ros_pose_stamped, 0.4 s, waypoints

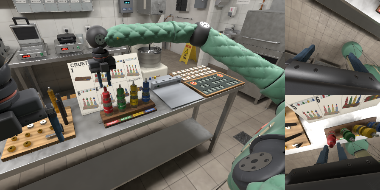R 726 333 1071, 0 0 -100, -21 -98 0, 28. L 440 647 1143, 0 0 -100, 0 -100 0, 110. Base. Camera 142 589 1402, 65 -54 -54, -64 -77 0
right_pose: {position: {x: 0.7256, y: 0.3332, z: 1.0712}, orientation: {x: -0.994, y: 0.107, z: -0.002, w: 0.000}}
right_gripper: {position: 0.0279}
left_pose: {position: {x: 0.4400, y: 0.6473, z: 1.1433}, orientation: {x: 1.000, y: 0.000, z: -0.001, w: 0.001}}
left_gripper: {position: 0.1100}
base: {forward: 0.0000, left: 0.0000, turn_left: 0.000}

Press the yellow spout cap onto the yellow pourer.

right_pose: {position: {x: 0.7308, y: 0.2510, z: 1.1055}, orientation: {x: -0.994, y: 0.107, z: -0.002, w: 0.001}}
left_pose: {position: {x: 0.4397, y: 0.6459, z: 1.1441}, orientation: {x: 1.000, y: 0.000, z: -0.001, w: 0.000}}
base: {forward: 0.0000, left: 0.0002, turn_left: 0.000}
